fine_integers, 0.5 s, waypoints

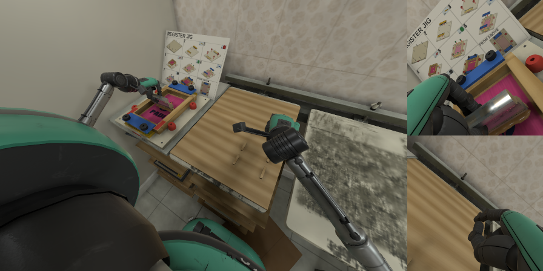R 484 48 897, 34 2 -94, 94 6 34, 0, tips 33 78 95, 29 110 122, 5 40 64, -10 38 58, -22 38 55. L 457 574 894, 24 7 -97, -97 -3 -24, 5, tips 16 -28 123, 24 -48 125, 6 -48 123, -10 -43 56, -22 -42 51. Base. Head 33 44. Camera 108 64 1278, 51 38 -77, 54 -84 -6
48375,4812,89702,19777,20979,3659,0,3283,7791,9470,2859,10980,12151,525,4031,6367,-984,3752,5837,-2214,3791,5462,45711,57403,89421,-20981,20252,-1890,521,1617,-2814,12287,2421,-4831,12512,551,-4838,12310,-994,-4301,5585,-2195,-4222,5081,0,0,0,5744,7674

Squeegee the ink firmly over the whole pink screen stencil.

48420,4919,89669,19775,20978,3631,0,3283,7780,9476,2829,10950,12179,547,4024,6415,-987,3698,5876,-2173,3766,5413,42491,57357,88206,-21199,20492,-1579,0,1881,-5913,11090,1709,-2973,11575,469,-3385,11486,-1006,-4324,5575,-2160,-4222,5072,-1,-1,0,5751,7671
